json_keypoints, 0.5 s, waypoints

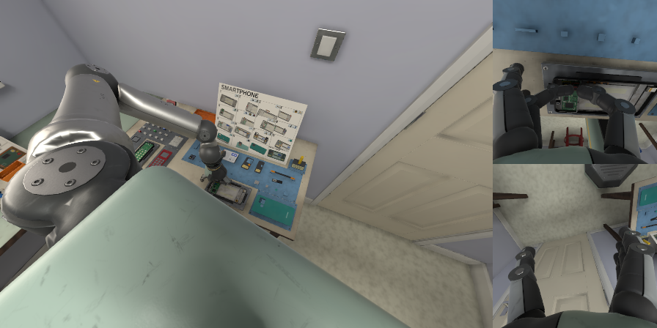R 396 -398 1214, 0 0 -100, 0 100 0, 126, tips 0 -75 145, 23 74 147, 0 74 147, -23 74 147. L 324 327 802, 0 -1 -100, 18 -98 1, 3, tips 0 12 129, 23 -82 143, 0 -9 131, -23 -82 143. Base. Head 33 58. Camera 111 38 1502, 44 29 -85, 55 -84 0
{"right": {"points": [396.3, -398.1, 1334.2, 396.0, -471.1, 1214.2, 396.1, -325.0, 1214.3], "thumb": [0.0, -75.3, 145.1], "index": [23.0, 73.6, 146.7], "middle": [0.0, 73.6, 146.7], "ring": [-23.0, 73.6, 146.7]}, "left": {"points": [324.2, 327.8, 922.3, 326.1, 315.8, 802.4, 321.9, 338.3, 802.3], "thumb": [0.0, 11.7, 129.2], "index": [23.0, -82.3, 143.2], "middle": [0.0, -8.9, 131.1], "ring": [-23.0, -82.0, 142.7]}, "base": [0.0, 0.0, 0.000], "head": [0.577, 1.013]}

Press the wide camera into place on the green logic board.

{"right": {"points": [396.3, -397.9, 1334.3, 396.1, -470.9, 1214.3, 396.1, -324.8, 1214.3]}, "left": {"points": [324.3, 327.8, 922.5, 326.6, 314.1, 802.6, 321.8, 340.2, 802.5], "thumb": [0.0, 14.1, 129.2], "index": [23.0, -85.6, 141.3], "middle": [0.0, -12.0, 131.1], "ring": [-23.0, -85.6, 140.7]}, "base": [-0.1, 0.0, 0.000]}
